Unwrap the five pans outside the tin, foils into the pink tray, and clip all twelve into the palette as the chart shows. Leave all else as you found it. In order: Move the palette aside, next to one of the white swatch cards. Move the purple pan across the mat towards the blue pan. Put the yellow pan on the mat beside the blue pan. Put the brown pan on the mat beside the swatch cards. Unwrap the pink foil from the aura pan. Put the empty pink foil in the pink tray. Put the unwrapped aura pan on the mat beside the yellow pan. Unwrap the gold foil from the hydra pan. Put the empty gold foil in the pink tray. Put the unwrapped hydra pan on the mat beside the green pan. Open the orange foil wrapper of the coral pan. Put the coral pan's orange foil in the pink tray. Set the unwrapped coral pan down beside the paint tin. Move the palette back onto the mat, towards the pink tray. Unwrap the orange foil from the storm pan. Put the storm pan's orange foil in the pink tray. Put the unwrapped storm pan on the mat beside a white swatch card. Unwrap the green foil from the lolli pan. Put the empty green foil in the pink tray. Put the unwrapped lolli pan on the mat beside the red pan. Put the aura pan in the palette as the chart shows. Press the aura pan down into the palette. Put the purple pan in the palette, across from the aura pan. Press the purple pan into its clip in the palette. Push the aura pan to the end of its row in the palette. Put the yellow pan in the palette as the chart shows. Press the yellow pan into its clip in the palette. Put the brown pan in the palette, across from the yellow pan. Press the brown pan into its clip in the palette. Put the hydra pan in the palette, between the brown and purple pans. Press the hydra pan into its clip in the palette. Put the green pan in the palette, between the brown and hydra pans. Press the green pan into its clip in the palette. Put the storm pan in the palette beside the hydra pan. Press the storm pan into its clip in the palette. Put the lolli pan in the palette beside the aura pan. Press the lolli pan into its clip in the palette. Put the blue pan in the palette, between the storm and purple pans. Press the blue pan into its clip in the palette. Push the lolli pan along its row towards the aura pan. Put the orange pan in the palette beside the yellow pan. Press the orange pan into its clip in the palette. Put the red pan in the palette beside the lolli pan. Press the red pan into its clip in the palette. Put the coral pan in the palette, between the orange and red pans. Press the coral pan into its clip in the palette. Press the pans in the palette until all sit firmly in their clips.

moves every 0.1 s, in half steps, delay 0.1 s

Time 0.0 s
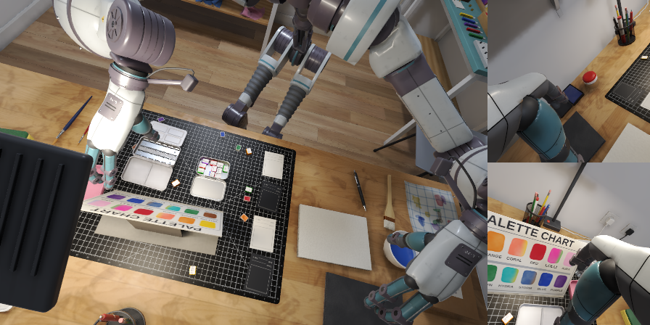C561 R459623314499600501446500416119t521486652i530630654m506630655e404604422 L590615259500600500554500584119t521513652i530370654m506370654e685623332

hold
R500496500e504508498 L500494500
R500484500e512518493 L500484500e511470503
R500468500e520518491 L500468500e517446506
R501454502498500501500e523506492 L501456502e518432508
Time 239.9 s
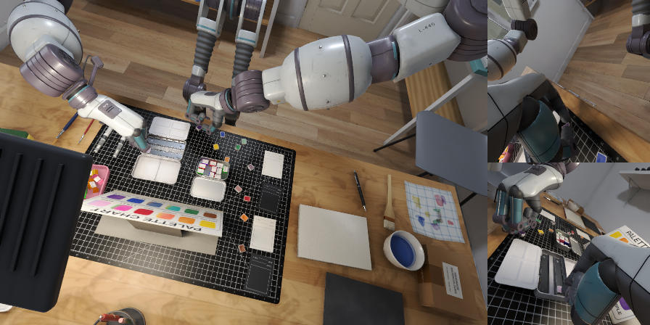C561 R453653340518598491588480457000t529555600i526559653m508554593e367625451 L490657366479595478580504440000t524458633i527430636m509446586e617546358

R421456502500492500500 L466472484519480489500m500499498e479506487
R403462503500492500500i500499500 L452488479524478489500m500499500
R404468500502492499500i500498500 L443498475525478491500
R418472500502492499500i500499500 L442502473525476491500
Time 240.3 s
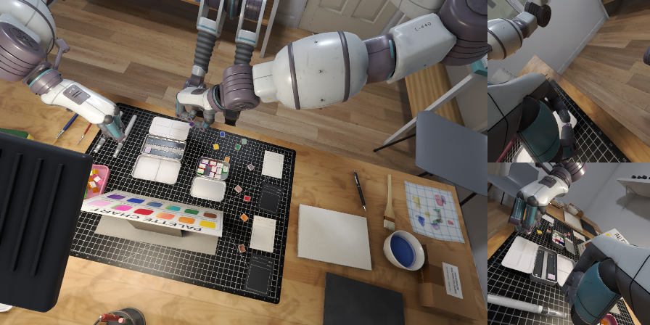C561 R437644341519598492590480461000t529555600i526560654m508554593e360618453 L483652363489599490588505453000t524458633i527429635m509446584e613547356

R438478500 L443502472525476491500
R457484501501496502500 L444502474525476491500e440508474
R476492502 L444502474525476491500e441506476
R491496500i500499500 L443500475525476491500e440510478
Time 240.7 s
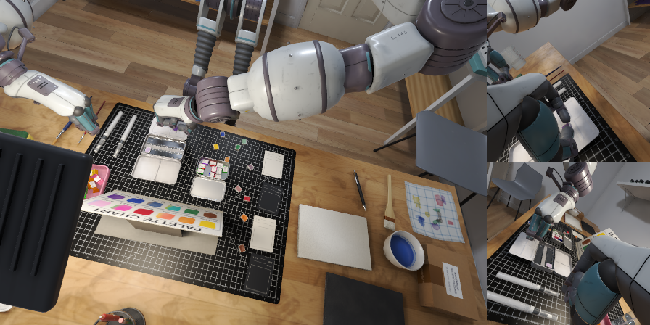C561 R425640341519598493591480465000t529555600i526560654m508554593e356613455 L472653358496600507595506470001t524458633i527429635m509446585e601549350

L443502475525476491500e446512482
L447502474523478492500e446516484
L453504478521480493500e454512487
R500500500 L460502481518482495500
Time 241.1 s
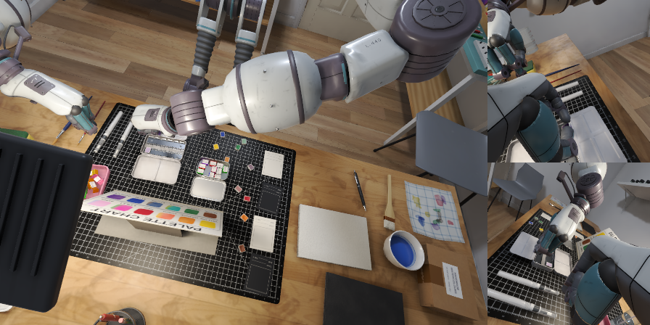C561 R424640341519598493592480465000t529555600i526560654m508554593e356612455 L461653354501597525599502486001t524458633i527429635m509446585e588552346

L469500485513486495500
L478500489510490497500
L490502494
L497502499
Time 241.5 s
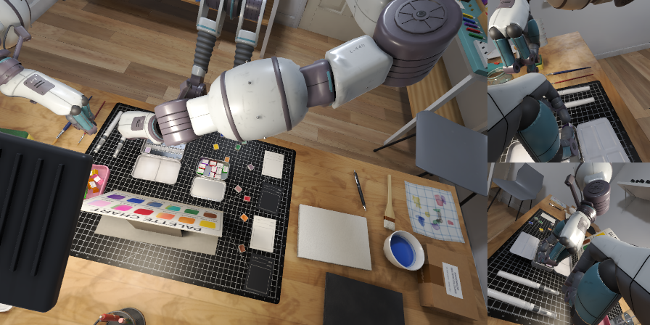C561 R424640341519598493591480465000t529555600i526560654m508554593e356612455 L455653351502594534600500496001t524458633i527429635m509446585e582554345

hold
L500500500
hold
L500508500
L500520500
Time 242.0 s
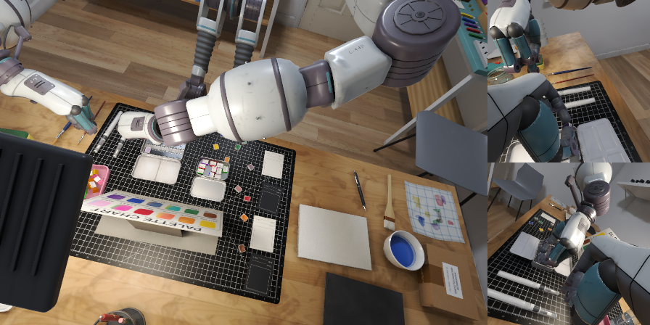C561 R424640341519598493591480465000t529555600i526560654m508554593e356612455 L455653351501594533600500496001t524458633i527429635m509446585e581554345

L500526500
L498524501
L498514501
L500506500
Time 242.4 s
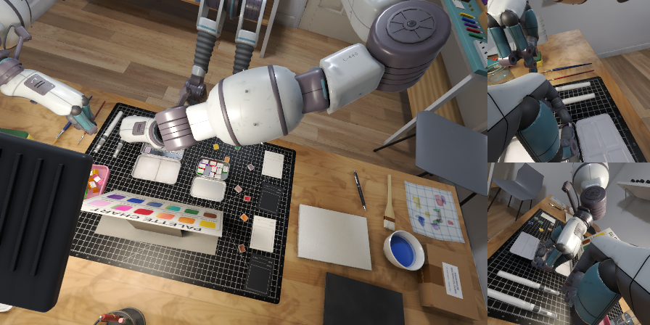C561 R425640341519598493591480465000t529555600i526560654m508554593e356612455 L454658352501594534600500496001t524458633i527429635m509446585e581558345

hold
hold
Lt501498499
Lt500499500i500501500
Lt500501500i500499500
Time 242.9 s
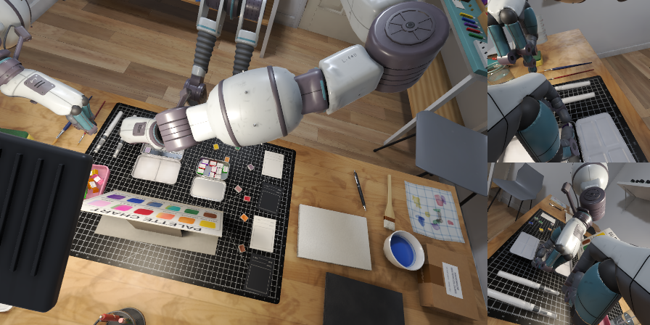C561 R424640341519598493591480465000t529555600i526560654m508554593e356612455 L454658351501594533600500496001t524458633i527429635m509446585e581558345

hold
hold
Lt500504500i499494500m500500503
Lt500505500i499492500m500500506
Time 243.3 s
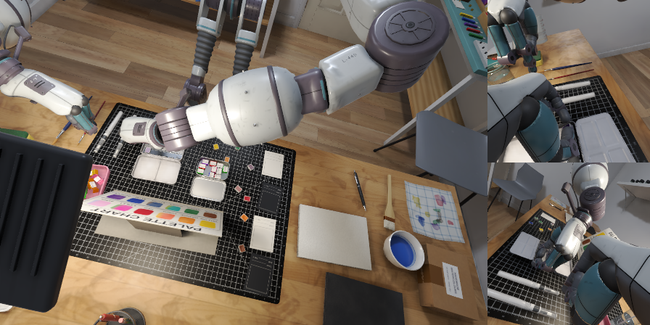C561 R424640341519598493591480465000t529555600i526560654m508554593e356612455 L454658351501594533600500496002t524459633i527428635m509445585e581558345

Lt500503500m500500506
Lm500500505
hold
hold
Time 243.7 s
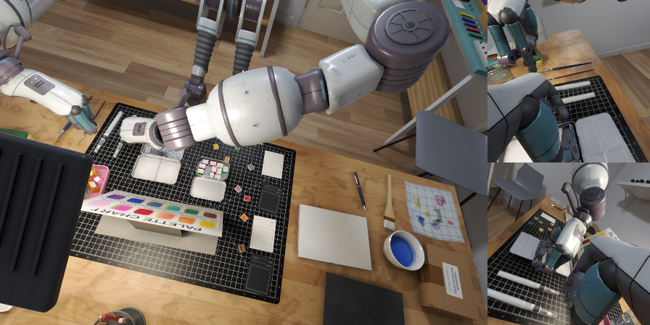C561 R424640341519598493591480465000t529555600i526560654m508554593e356612455 L454658351501594533600500496009t524463633i526421635m509446592e581558345

L500488500498500501500
L503470501498498501500e509468500
R512504505 L526462497496492500500
R528510510500502500500 L556470494491484500500
R551518518500506500500 L585484492488480500500e580434520
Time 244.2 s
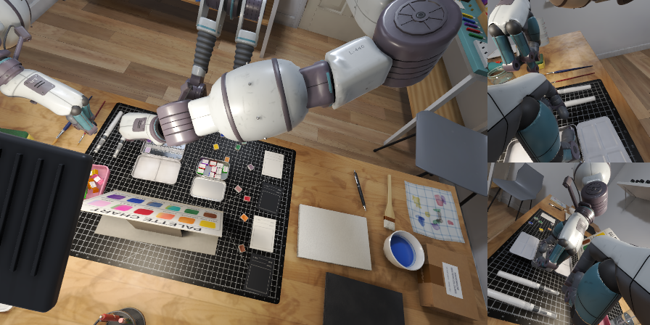C561 R425640341519598493591480465000t529555600i526560654m508554593e356612455 L456654351500595532600500498009t524463633i526421635m509446593e583553345

R567520522500508500500 L602488490488476500500e581426526
R580526529500508500500 L608490488488476500500e593438536
R585528531500510500500 L609490490488476500500e608472548
R583532530500508500500 L608494493490478499500e622514560
